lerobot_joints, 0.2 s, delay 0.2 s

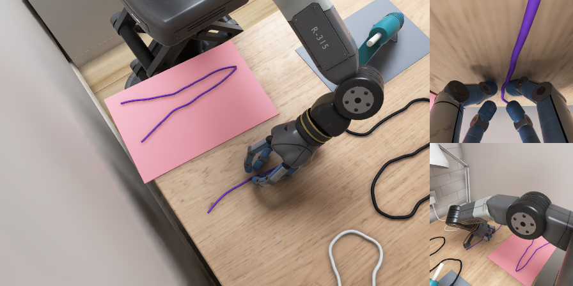R joints -95 70 45 -42 77 69, 121 518 898, 66 -5 -75, 59 66 47, 18, tips 0 -15 123, 16 0 124, 0 17 123, -17 0 123. Torso joints 224. Camera 271 598 1515, -18 -26 -95, -82 57 0
{"j1.pos": -95.2, "j2.pos": 70.2, "j3.pos": 44.8, "j4.pos": -41.7, "j5.pos": 77.1, "j6.pos": 69.2, "grip.pos": 14, "thumb_x.pos": 0.0, "thumb_y.pos": -14.8, "thumb_z.pos": 123.0, "index_x.pos": 15.6, "index_y.pos": 0.0, "index_z.pos": 123.6, "middle_x.pos": 0.0, "middle_y.pos": 16.7, "middle_z.pos": 123.3, "ring_x.pos": -16.6, "ring_y.pos": 0.0, "ring_z.pos": 123.3, "t1.pos": 223.7}

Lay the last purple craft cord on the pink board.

{"j1.pos": -95.5, "j2.pos": 71.5, "j3.pos": 43.8, "j4.pos": -41.7, "j5.pos": 77.1, "j6.pos": 69.5, "grip.pos": 4, "thumb_x.pos": 0.0, "thumb_y.pos": -8.1, "thumb_z.pos": 123.4, "index_x.pos": 8.3, "index_y.pos": 0.0, "index_z.pos": 123.4, "middle_x.pos": 0.0, "middle_y.pos": 9.0, "middle_z.pos": 123.4, "ring_x.pos": -8.9, "ring_y.pos": 0.0, "ring_z.pos": 123.3, "t1.pos": 223.6}
